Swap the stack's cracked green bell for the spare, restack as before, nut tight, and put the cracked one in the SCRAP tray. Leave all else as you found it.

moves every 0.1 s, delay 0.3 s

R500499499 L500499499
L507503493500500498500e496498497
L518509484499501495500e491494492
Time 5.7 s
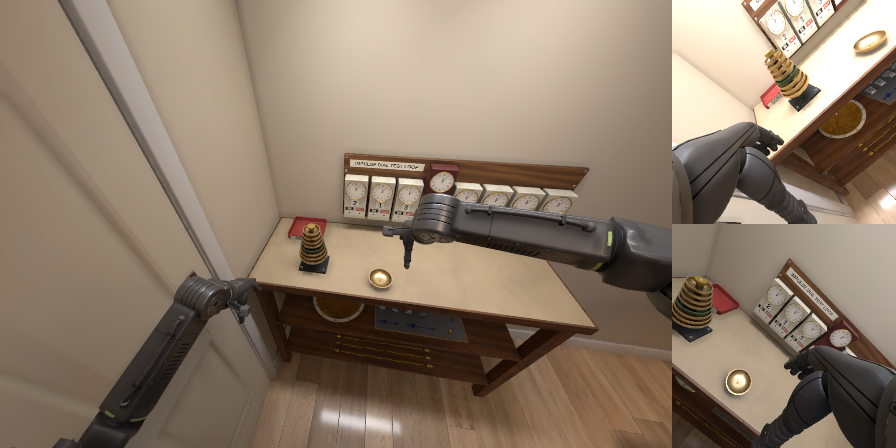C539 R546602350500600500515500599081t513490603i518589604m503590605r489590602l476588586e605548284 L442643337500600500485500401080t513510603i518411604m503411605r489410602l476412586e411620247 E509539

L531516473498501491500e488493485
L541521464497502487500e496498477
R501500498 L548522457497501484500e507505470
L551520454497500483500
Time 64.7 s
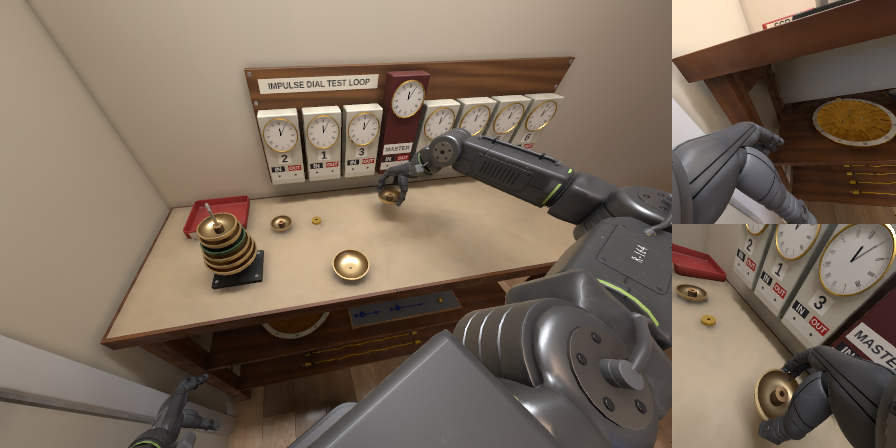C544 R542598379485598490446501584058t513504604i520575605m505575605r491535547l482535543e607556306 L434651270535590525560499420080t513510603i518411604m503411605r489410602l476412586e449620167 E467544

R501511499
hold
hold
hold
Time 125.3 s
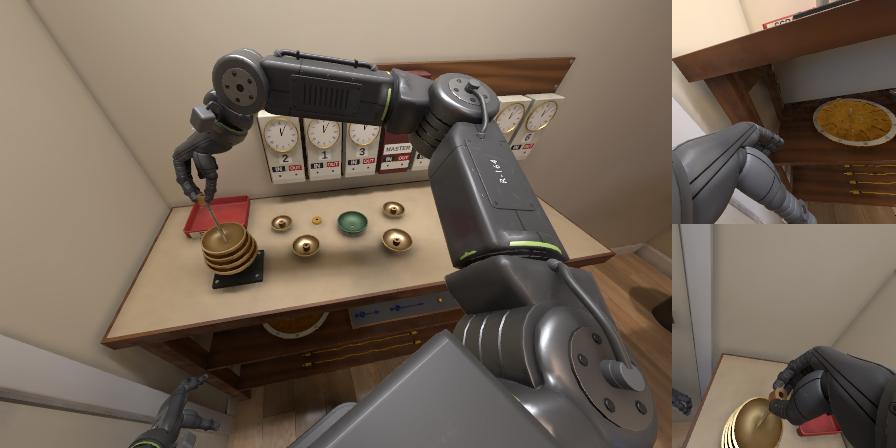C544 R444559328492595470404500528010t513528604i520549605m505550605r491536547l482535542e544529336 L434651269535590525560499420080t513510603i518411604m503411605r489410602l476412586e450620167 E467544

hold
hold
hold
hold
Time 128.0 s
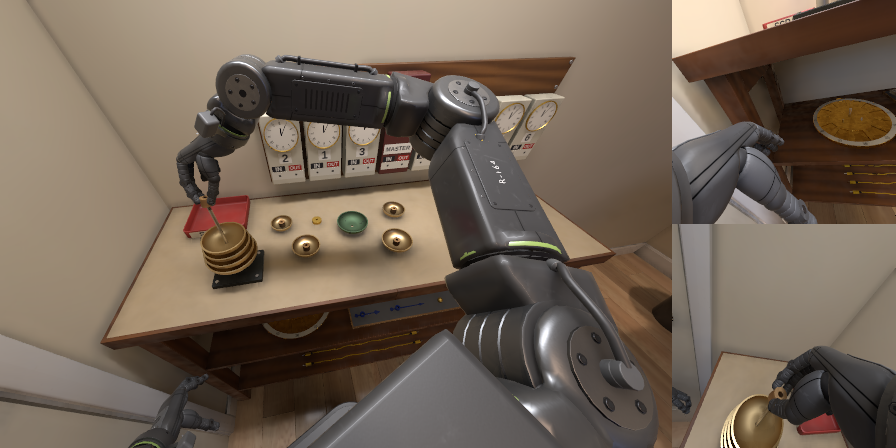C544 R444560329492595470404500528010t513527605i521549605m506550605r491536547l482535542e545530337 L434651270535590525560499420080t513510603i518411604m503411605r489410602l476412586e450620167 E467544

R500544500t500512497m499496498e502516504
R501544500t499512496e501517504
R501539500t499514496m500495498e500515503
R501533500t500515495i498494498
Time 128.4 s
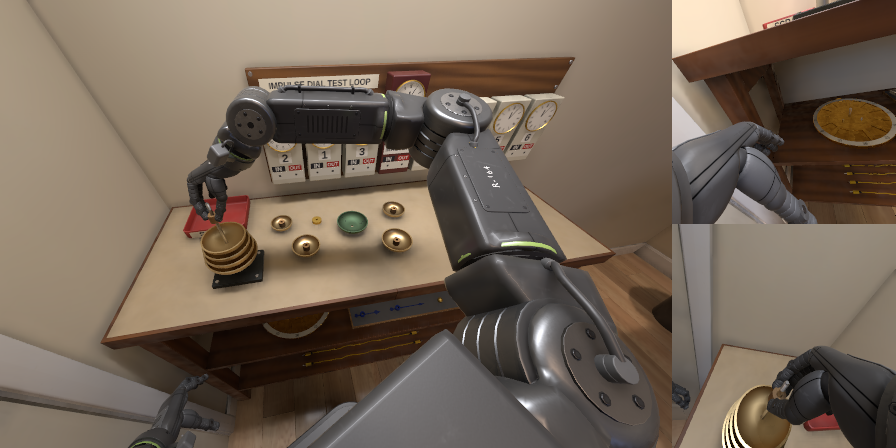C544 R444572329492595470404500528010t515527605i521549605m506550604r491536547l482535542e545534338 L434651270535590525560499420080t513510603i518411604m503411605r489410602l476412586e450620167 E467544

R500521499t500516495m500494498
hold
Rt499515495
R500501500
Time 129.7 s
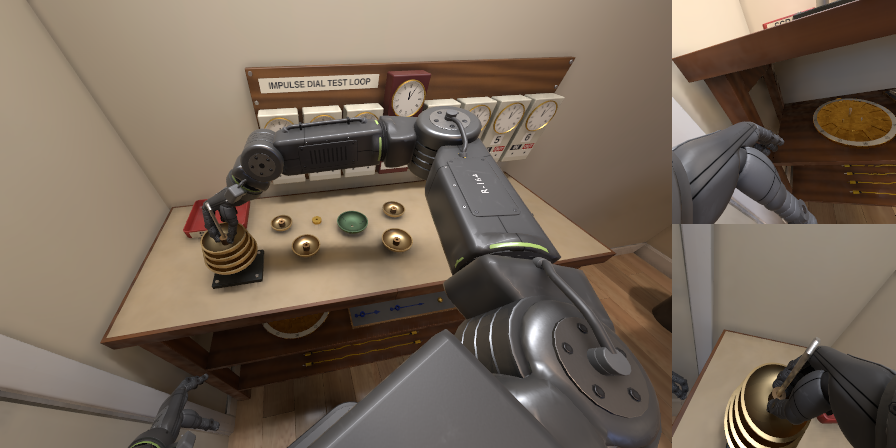C544 R444586329492595470404500527012t514526605i520551606m505550605r491536547l482535542e545540339 L434651270535590525560499420080t513510603i518411604m503411605r489410602l476412586e450620167 E467544

R501468499t499488500i500514500m500513500r500499503
R501455499t499485500i500517500m500516500r500498506l501498505
R500447499t499484500i500517500m500518500r500500504l500500503e499477495
R500443498t499483500i500517500m500518500r500500502l500500502
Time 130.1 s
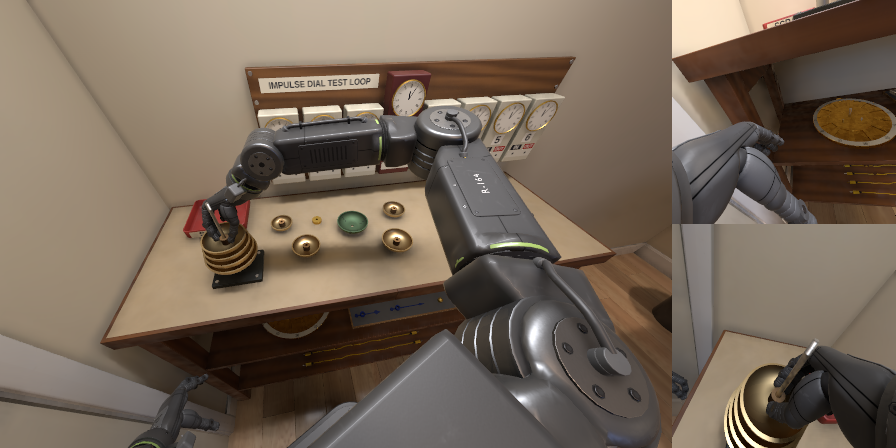C544 R444585329492595470404500527020t514522604i520555605m505555605r492536547l482535543e545540339 L434651269535590525560499420080t513510603i518411604m503411605r489410602l476412586e450620167 E467544

R501441499t500482499i499515500m500518500r500500502l500500501
R506442499500501500500t500486499i499510500m500513500l500500501
R515446501500502500500i500507499
R532463504500505500500r500500501l500500501
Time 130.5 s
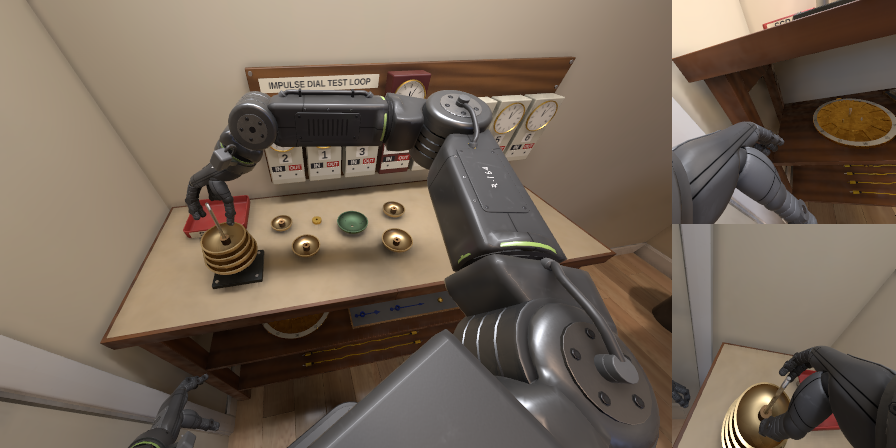C544 R444569329492595470404500528061t513503605i520576605m505577605r492535553l482534548e545534337 L434651269535590525560499420080t513510603i518411604m503411605r489410602l476412586e450620167 E467544

R550483507500507500500r500500501e547498494
R561503510500508500500e559508493
R565517511500508500500e564517491
R564528511500508500500e564523488
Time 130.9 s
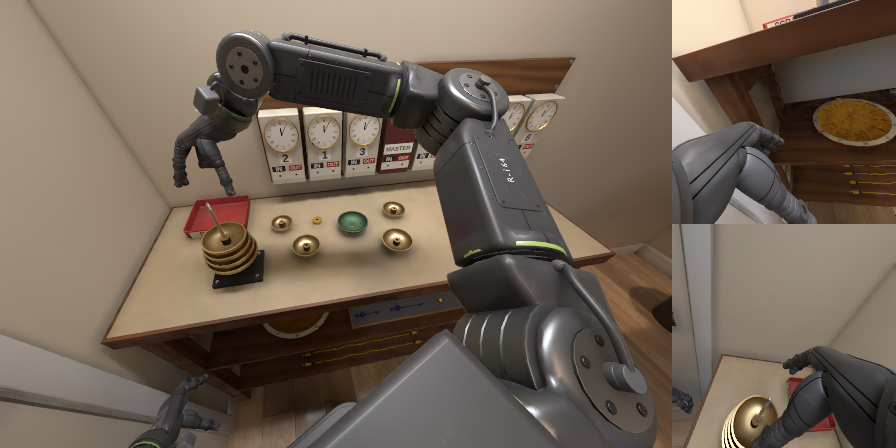C544 R448553330491595471404500530081t513490603i520588605m505590605r492534554l481534549e548528336 L434651270535590525560499420080t513510603i518411604m503411605r489410602l476412586e450620167 E467544

R563534511500508500500
R562537511500508499500
R561537511500508499500
R560537510500508499500
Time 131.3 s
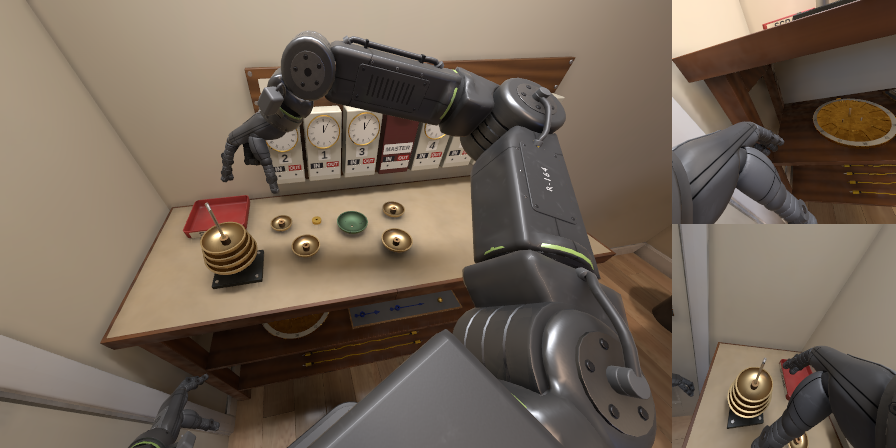C544 R467556333488595472408499538081t513489603i520588605m505590605r492534555l481534549e567532333 L434651270535590525560499420080t513510603i518411604m503411605r489410602l476412586e450620167 E467544

R560537510500508499500
R560537510500509500500
R561537511500509500500
R561537510500508499500
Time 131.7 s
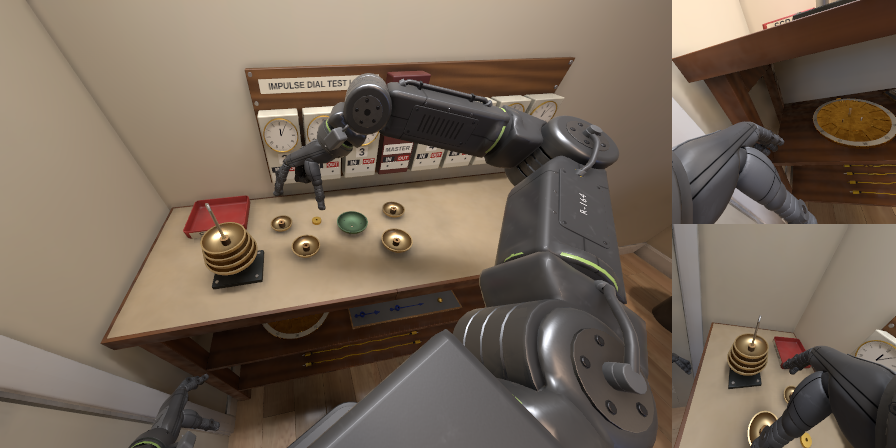C544 R487568338485595473412499547081t513489603i520588605m505590605r492534555l481534549e586542326 L434651270535590525560499420080t513510603i518411604m503411605r489410602l476412586e450620167 E467544

R560537510500508499500
R560537510500508499500e533521452
R560537511500509499500e528522453
R560537511500509499500e524520454
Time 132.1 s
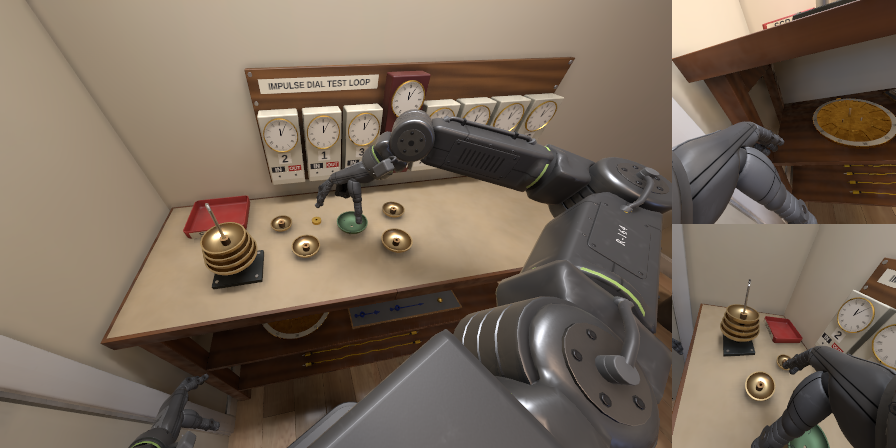C544 R506580342482595475416499555081t513489603i520588605m505590605r492534555l481534549e602551313 L434651270535590525560499420080t513510603i518411604m503411605r489410602l476412586e450620167 E467544

R559536510500508499500
R554533509500507500500
R546529508500507499500
R531519505
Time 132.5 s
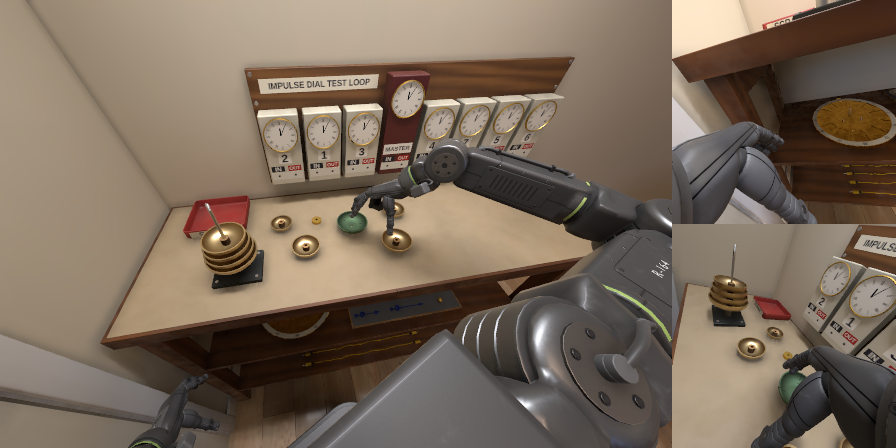C544 R525592346480595476422499563081t513489603i520588605m505590605r492534555l481534549e612558298 L434651270535590525560499420080t513510603i518411604m503411605r489410602l476412586e450620167 E467544

hold
hold
hold
R500500499500500500500
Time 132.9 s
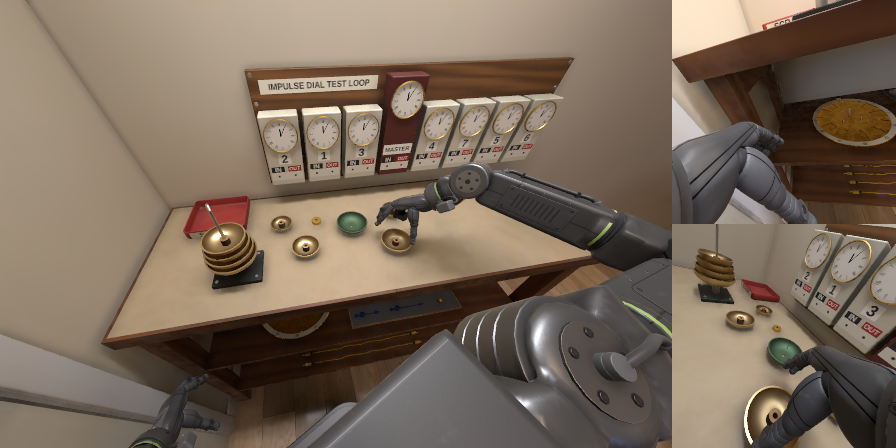C544 R540602349478595478427499568081t513489603i520588605m505590605r492534555l481534549e616561288 L434651270535590525560499420080t513510603i518411604m503411605r489410602l476412586e449620167 E467544

hold
hold
R499507500
R499515501
R499521501
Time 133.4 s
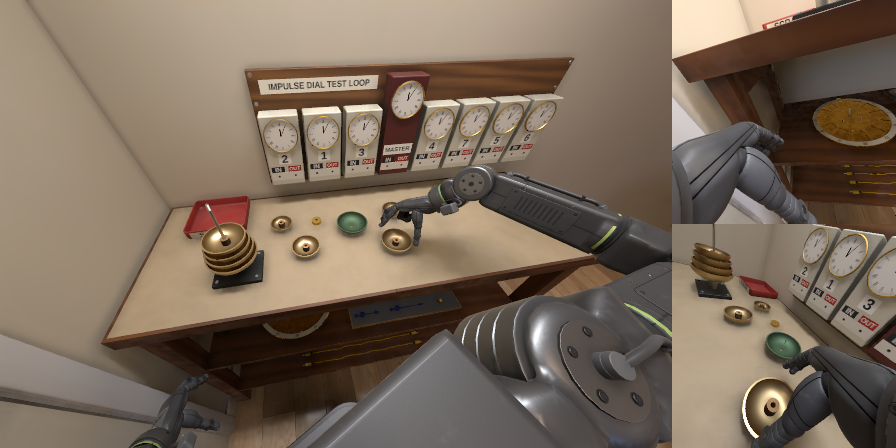C544 R542603349479595478428500569081t513489603i520588605m505590605r492534555l481534549e616561287 L434651270535590525560499420080t513510603i518411604m503411605r489410602l476412586e450620167 E467544

R499521500
R499515499
hold
hold
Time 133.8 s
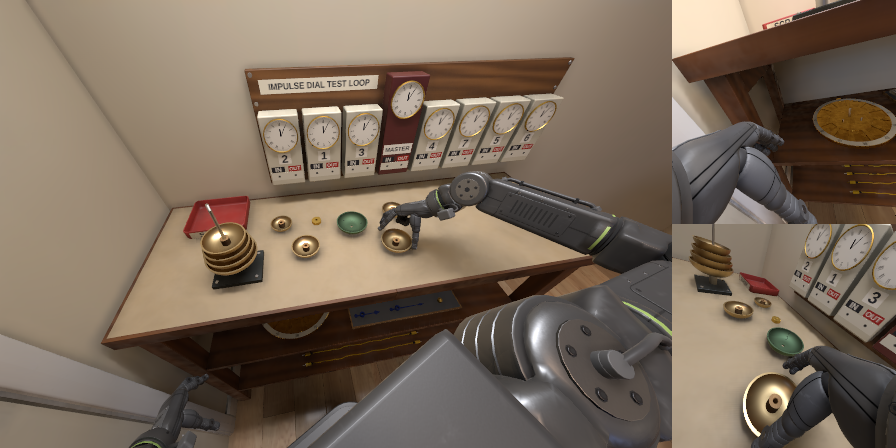C544 R542608350478595478427500569081t513489603i520588605m505590605r492534555l481534549e616561287 L434651270535590525560499420080t513510603i518411604m503411605r489410602l476412586e450620167 E467544

hold
hold
hold
hold
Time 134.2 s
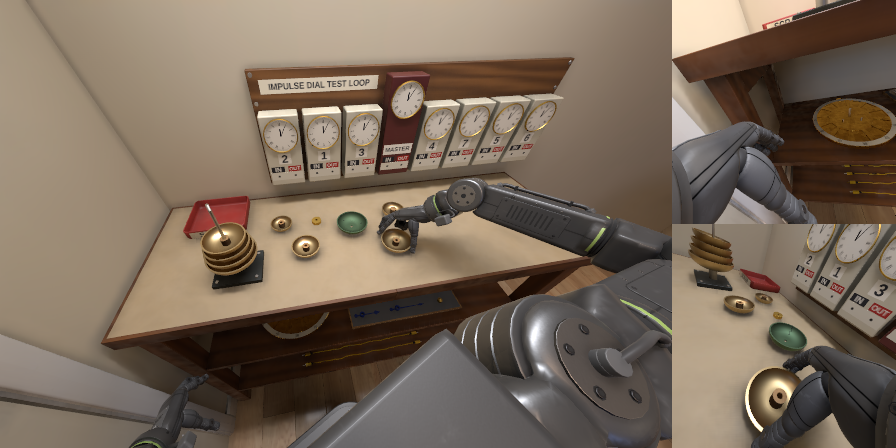C544 R542611350478595478427500569081t513489603i520588605m505590605r492534555l481534549e616561288 L434651270535590525560499420080t513510603i518411604m503411605r489410602l476412586e450620167 E467544

hold
R498499499
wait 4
Rt500510502i500495501m500495500l501499501
Ri500495501
Rt500504501i500496500m500495500
Ri500503499m500495500
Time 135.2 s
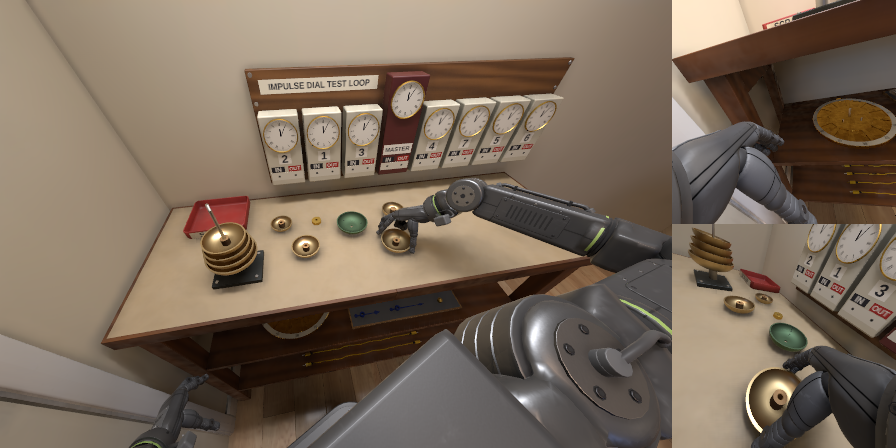C544 R541610349478595478428500569081t513489603i520588605m505590605r492534555l481534549e616561288 L434651270535590525560499420080t513510603i518411604m503411605r489410602l476412586e450620167 E467544

R500500500m500495500
Rm500495500
Rm500495500
Rt500503501i500501500m500499500
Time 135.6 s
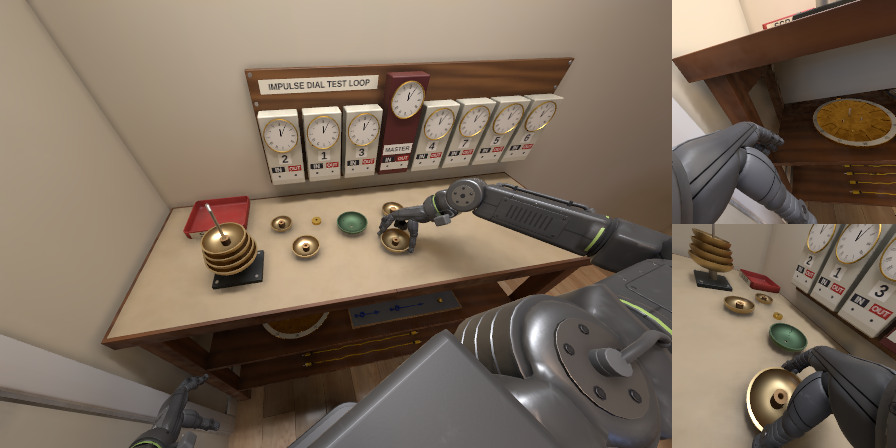C544 R541610350478595478428500569079t513492604i520585606m505582605r492534555l482533550e616561288 L434651270535590525560499420080t513510603i518411604m503411605r489410602l476412586e450620167 E467544

Rt500511502i499497501m500497500l500500499
Rt500518503i499494502m500493500r500500497l500500498
Rt500522502i499491502m500490500
Rm500489500l501500498
Rr500500498l501501498
Rt499518502r500500498
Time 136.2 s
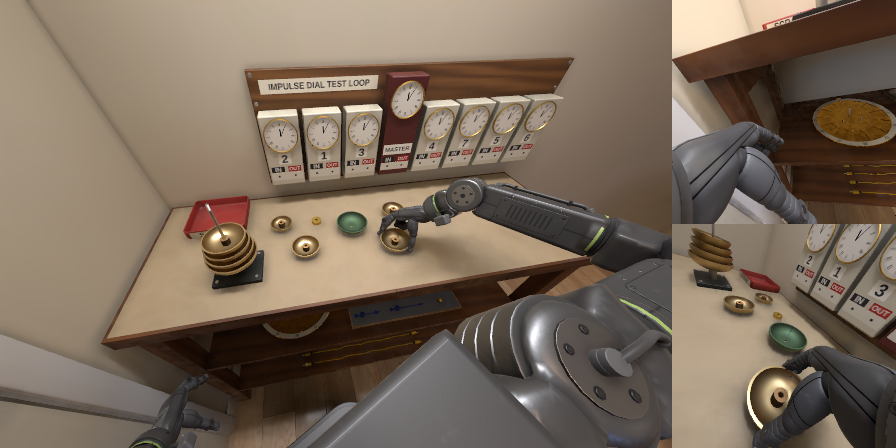C544 R542610350479595478428500569075t513495605i520585606m505580605r492534554l482533549e616561288 L434651270535590525560499420080t513510603i518411604m503411605r489410602l476412586e450620167 E467544

Rr500500498l500500498
hold
Rr500500498l500500498
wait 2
R500494499r500501498l500501499
R500487499
R499480499
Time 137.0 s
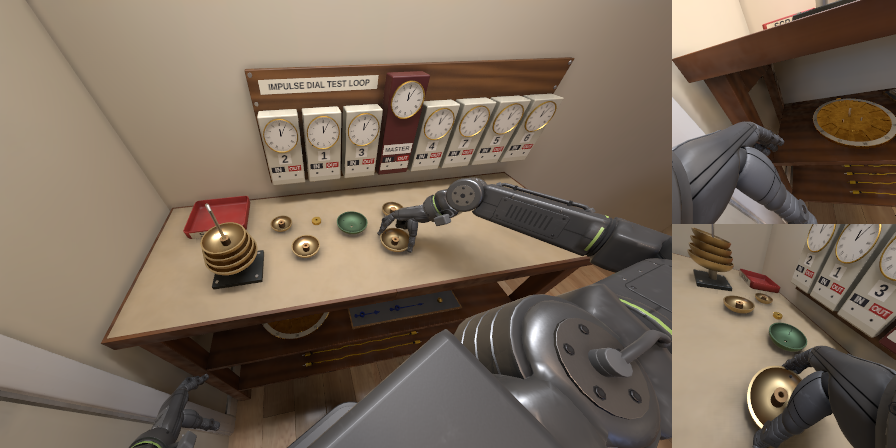C544 R542610350479595478428500569074t513496605i520585606m505580605r492534549l482533545e616561288 L434651270535590525560499420080t513510603i518411604m503411605r489410602l476412586e450620167 E467544

R499476499
R499480499e501503498
hold
Rr499501499l500501499
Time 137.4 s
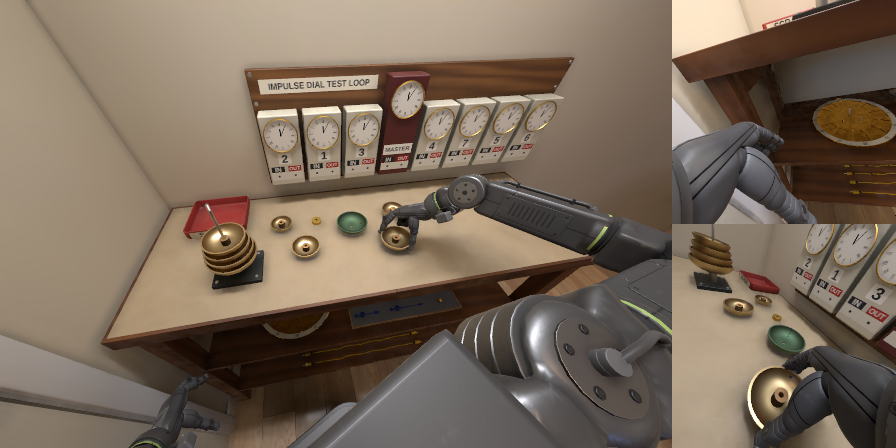C544 R542608350479595478428500569074t512496605i520585606m505580605r492535548l482534544e616560288 L434651270535590525560499420080t513510603i518411604m503411605r489410602l476412586e450620167 E467544

hold
hold
R492484497500499500500
R483470495500498500500
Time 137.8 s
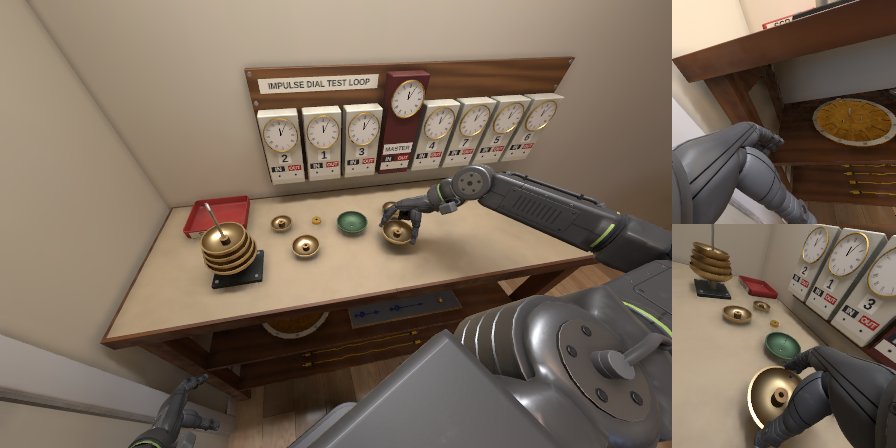C544 R542603350478595478428500569074t512496605i520585606m505580605r492535547l482535543e616561287 L434651270535590525560499420080t513510603i518411604m503411605r489410602l476412586e450620167 E467544

R467461492500495500500
R453459490500493500500
R444460488500492500500
R440461487500492500500
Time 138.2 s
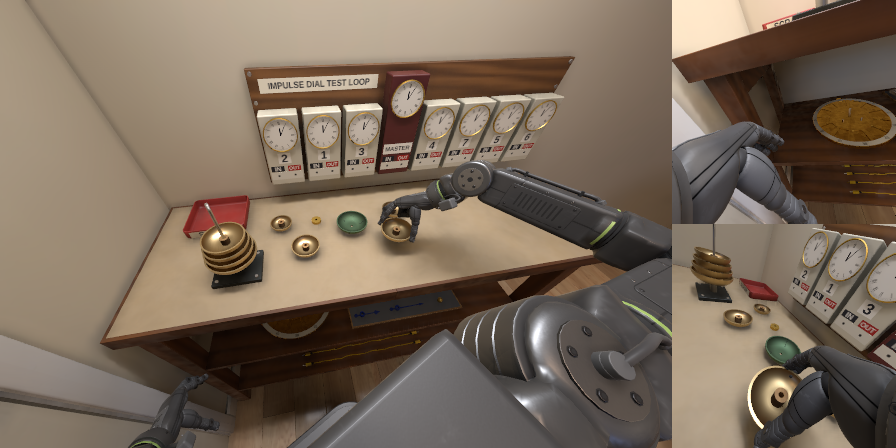C544 R540599349479595477427500568074t512496605i520585606m505580605r491536547l482535543e616560288 L434651270535590525560499420080t513510603i518411604m503411605r489410602l476412586e449620167 E467544

R438462486500491500500
R438462486500491500500
R437461485500491501500
R438461485500491501500
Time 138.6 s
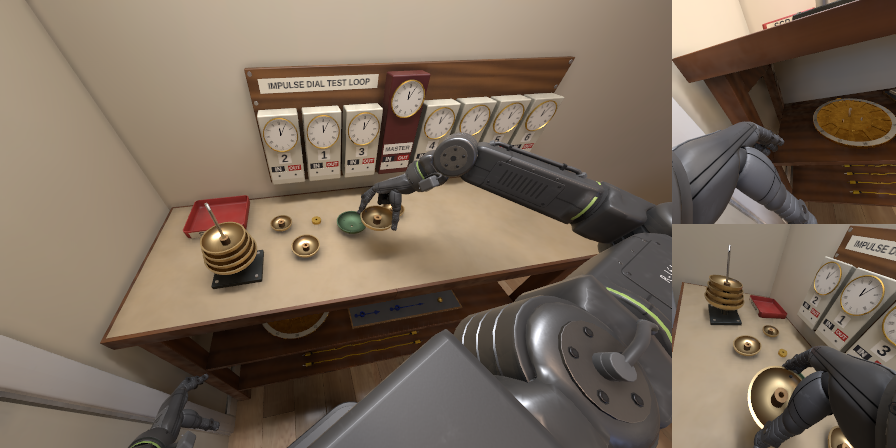C544 R524586346481595476422500562074t512496605i520585606m505580605r491536547l482535543e611556300 L434651270535590525560499420080t513510603i518411604m503411605r489410602l476412586e450620167 E467544

R438461485500491501500e455471542
R438461485500491501500
R438462485500491500500
R438462485501491500500
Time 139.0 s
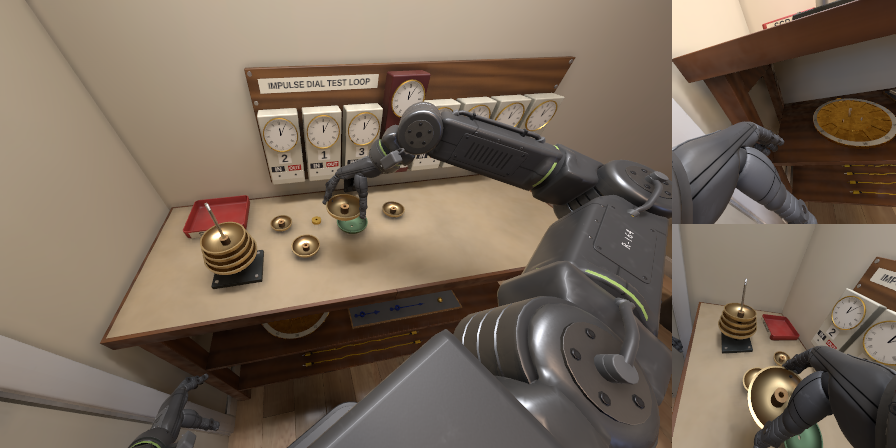C544 R504575342484595474416501554074t512496605i520585606m505580605r491536547l482535543e600549316 L434651270535590525560499420080t513510603i518411604m503411605r489410602l476412586e450620167 E467544

R438463485500491501500
R437464485500492501500
R437470485500492501500e439473517
R436477484501492501500t501518502e437476513
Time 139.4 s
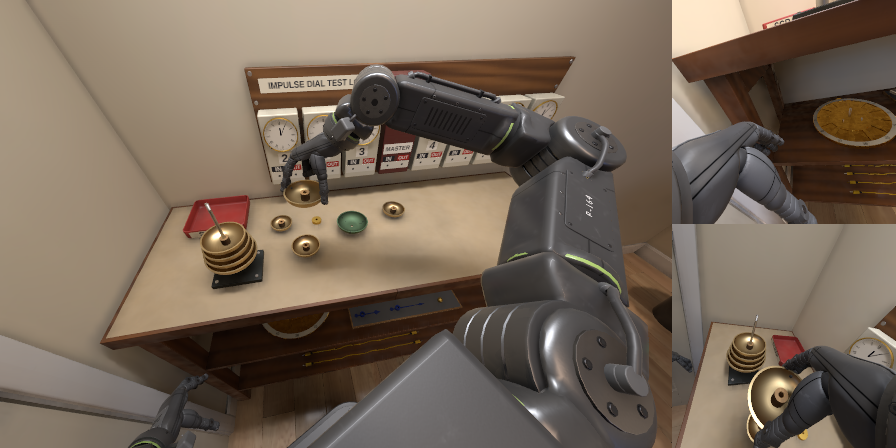C544 R485562338487595472411501545074t512496605i520585606m505580605r491536547l482535543e583539327 L434651270535590525560499420080t513510603i518411604m503411605r489410602l476412586e450620167 E467544

R435486484501492501500e436482510
R437495484500492501500e439488507
R447507487500493501500
R460516490500495501500
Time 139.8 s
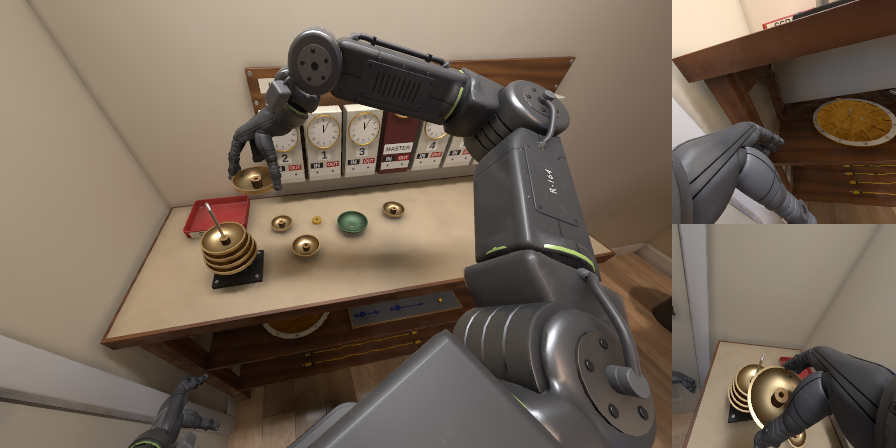C544 R465553333489595471407501537074t512496605i520585606m505580605r491536547l482535543e564530334 L434651270535590525560499420080t513510603i518411604m503411605r489410602l476412586e450620167 E467544

R477515494
hold
R497503498
hold
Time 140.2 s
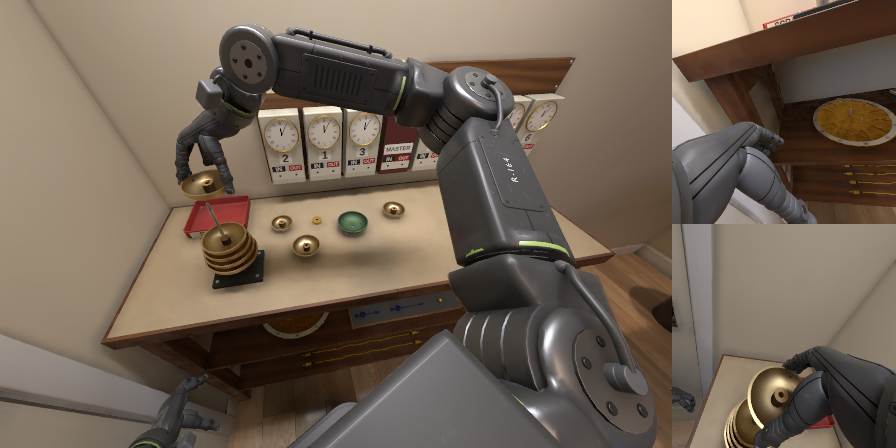C544 R447553329492595470404501529074t512496605i520585606m505580605r491536547l482535543e547528336 L434651270535590525560499420080t513510603i518411604m503411605r489410602l476412586e450620167 E467544

hold
hold
hold
hold
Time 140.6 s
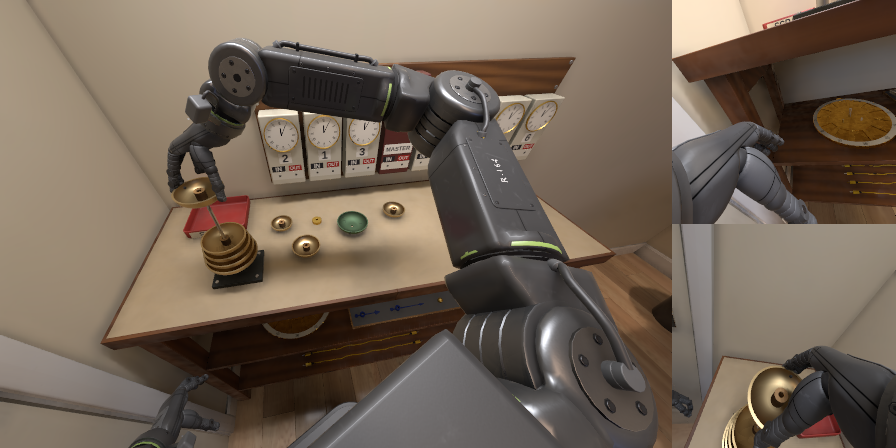C544 R444556328491595470404500528074t512496605i520585606m505580605r491536547l482535543e544529336 L434651269535590525560499420080t513510603i518411604m503411605r489410602l476412586e450620167 E467544

R502499499
hold
R502499499
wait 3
R501500499
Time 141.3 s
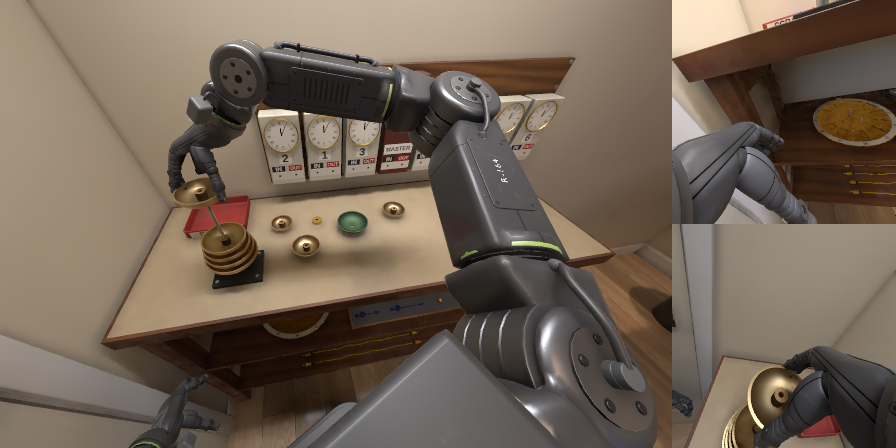C544 R444556328491595470404500528074t512496605i520585606m505580605r491536547l482535543e544529336 L434651269535590525560499420080t513510603i518411604m503411605r489410602l476412586e450620167 E467544

R501502500t502517502i499492502
R502504500
R502504500
R501504499
R501504499
R501505499
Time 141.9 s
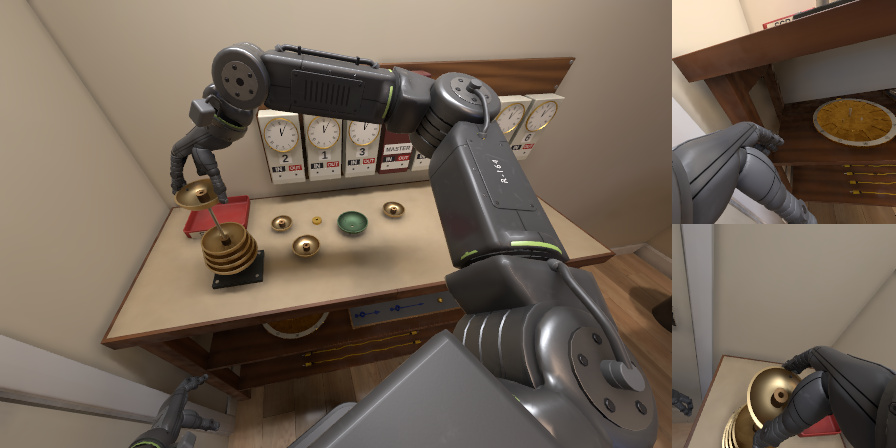C544 R445557328491595470404500528074t514496605i520585606m505580606r491536547l482535543e545529336 L434651269535590525560499420080t513510603i518411604m503411605r489410602l476412586e450620167 E467544

R501505499t499518502
R501504499
hold
hold
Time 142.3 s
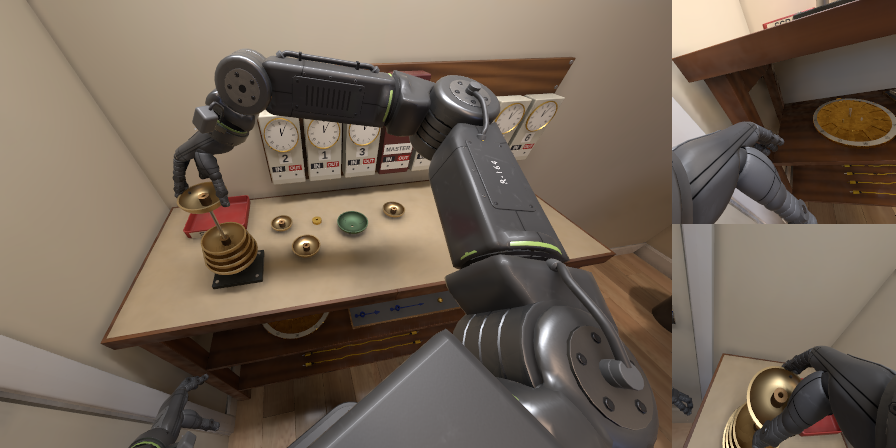C544 R445559328491595470404500528074t514496605i520585606m505580606r491536547l482535543e545530336 L434651269535590525560499420080t513510603i518411604m503411605r489410602l476412586e450620167 E467544

hold
hold
R501510499
R501521499
R501531499
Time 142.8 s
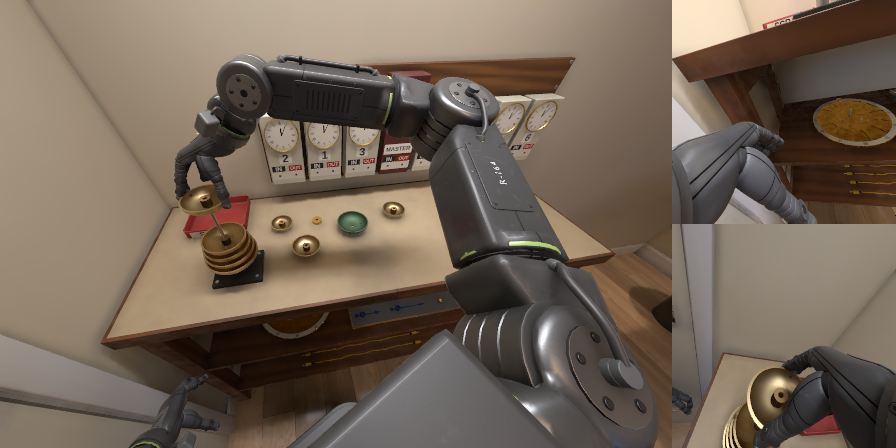C544 R445560328491595470404500528074t513496605i520585606m505580606r491536547l482535543e545531337 L434651269535590525560499420080t513510603i518411604m503411605r489410602l476412586e450620167 E467544

R500535500e501512503
R501537499
R501537499
R501532499
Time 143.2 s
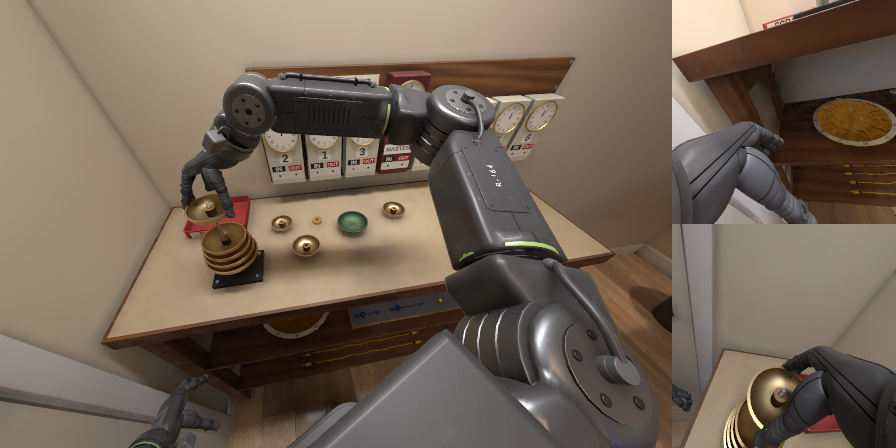C544 R445567328491595470404500528074t513496605i520585606m505580606r491536547l482535543e546533337 L434651269535590525560499420080t513510603i518411604m503411605r489410602l476412586e450620167 E467544

R501525499
R501515499
hold
hold
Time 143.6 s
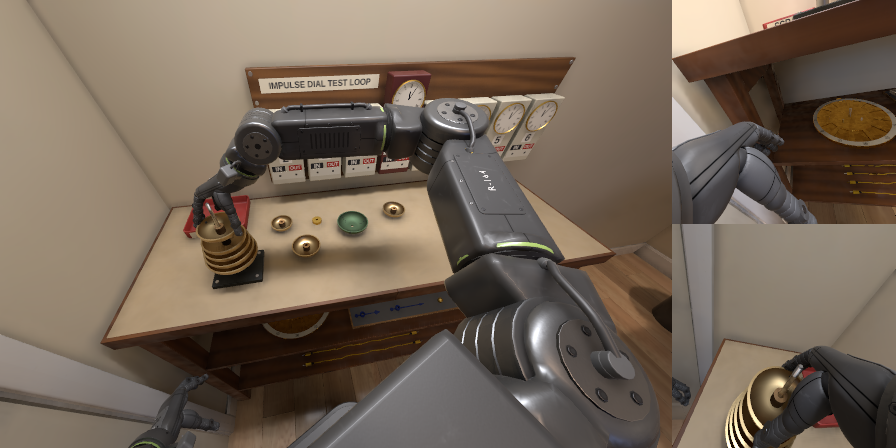C544 R445578328491595470404500528074t513495605i520585606m505580606r491536547l482535543e546538338 L434651269535590525560499420080t513510603i518411604m503411605r489410602l476412586e450620167 E467544

hold
R501500500500499500500t499513502i500493502m500492500
Rt500504501i500498501m500497500
Rt500499500i500501500m500501500
hold
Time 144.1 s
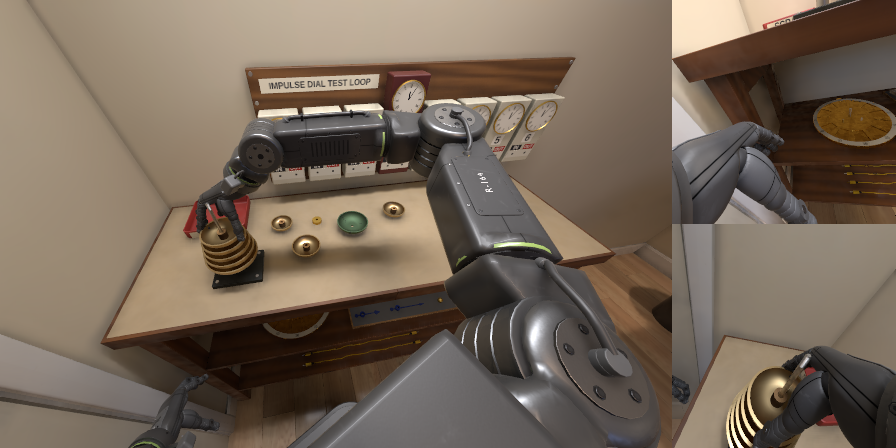C544 R445581328491595470404500528074t513495605i520585606m505580606r491536547l482535543e546539339 L434651270535590525560499420080t513510603i518411604m503411605r489410602l476412586e450620167 E467544

Rt500499500i499501500m500502500
R500497499t500499500m500503500
R500485499t500498499m500504500
R500470499m500503500
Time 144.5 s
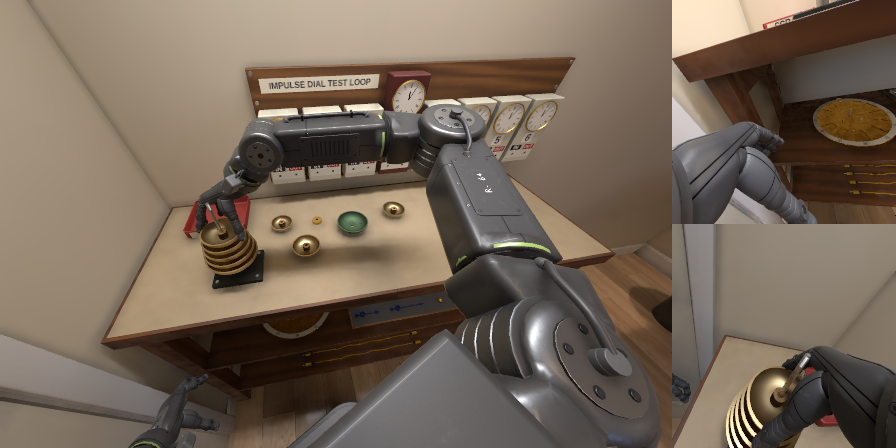C544 R445581328491595470404500527079t513493604i520586605m505582606r491536547l482535543e546540339 L434651270535590525560499420080t513510603i518411604m503411605r489410602l476412586e450620167 E467544

R501456499i500501500m500503500r500499501l500499501e498481496
R501447498t499499500i500503499m500504500e498475494
R501444498t499499500r500499505l500499503
R503444499i500502499r500499504l501498504
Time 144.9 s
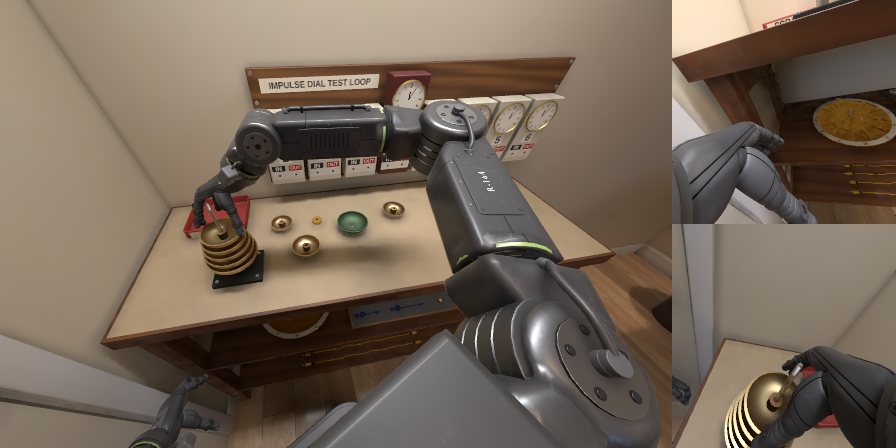C544 R445576328491595470404500527081t513491603i520585606m505586606r491536547l481535543e546538338 L434651269535590525560499420080t513510603i518411604m503411605r489410602l476412586e450620167 E467544

R514451504500501500500l501499505
R528462510r500500504
R541485516i500501500l500500503
R548508519r500500503
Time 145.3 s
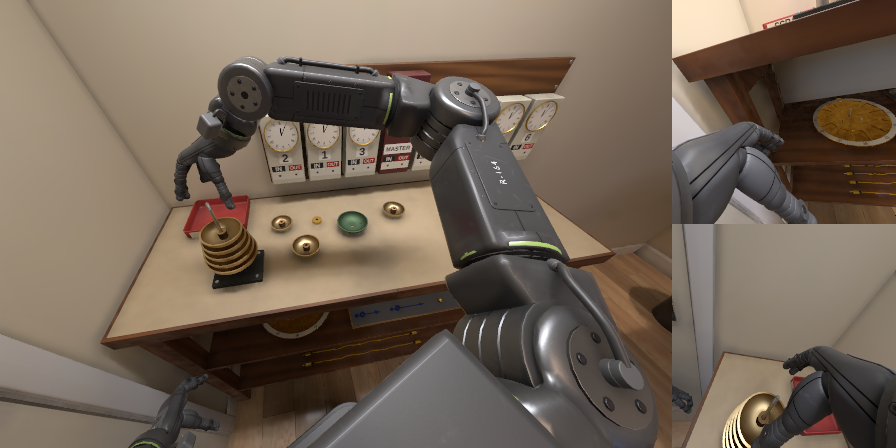C544 R445559328491595470404500527081t513490603i520588605m505589606r491534551l482533546e545531337 L434651270535590525560499420080t513510603i518411604m503411605r489410602l476412586e450620167 E467544

R547531518e543522499
R541546516e541526498
R535555513e536528497
R532560512e532529496
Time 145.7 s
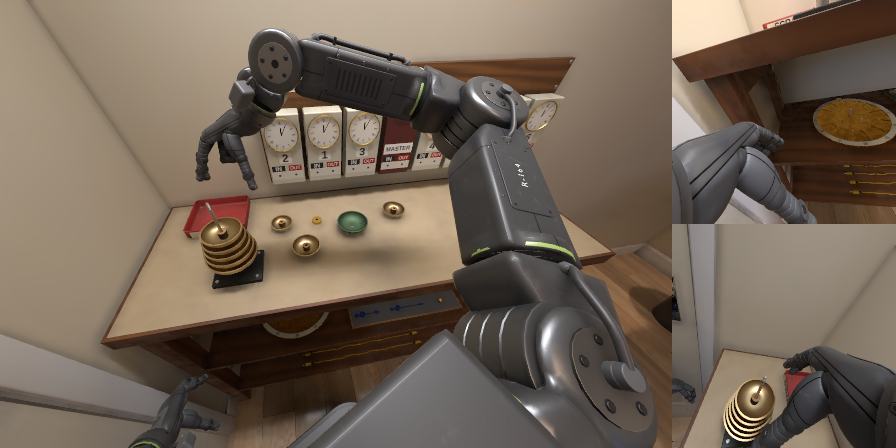C544 R457555334491595470404499528081t512490603i520589604m505589606r491534555l482533550e554531336 L434651270535590525560499420080t513510603i518411604m503411605r489410602l476412586e450620167 E467544

R531562511e531527494
R531562511
R531562511501500499500
R530561510
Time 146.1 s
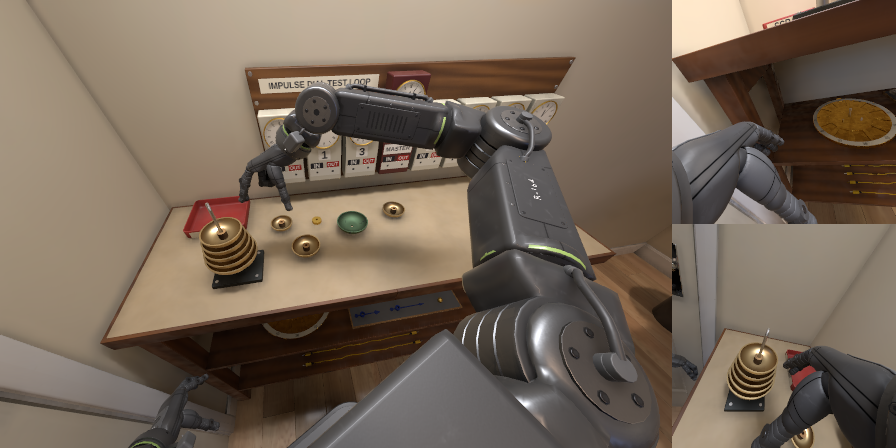C544 R468572339491595470404500528081t512490603i520589604m505589606r491534555l482533550e567539335 L434651270535590525560499420080t513510603i518411604m503411605r489410602l476412586e450620167 E467544

R527556509
R523547507
R516532505
hold
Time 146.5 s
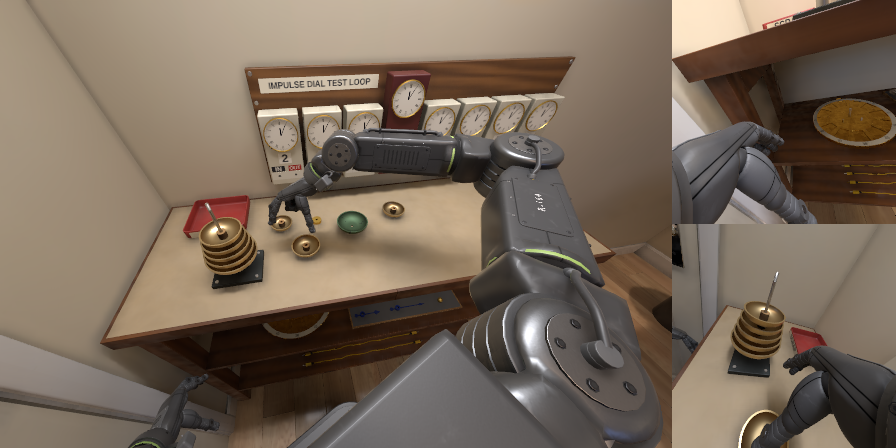C544 R478592342491595470404500528081t512490603i520589604m505589606r491534555l482533550e576548333 L434651270535590525560499420080t513510603i518411604m503411605r489410602l476412586e450620167 E467544

hold
hold
hold
hold
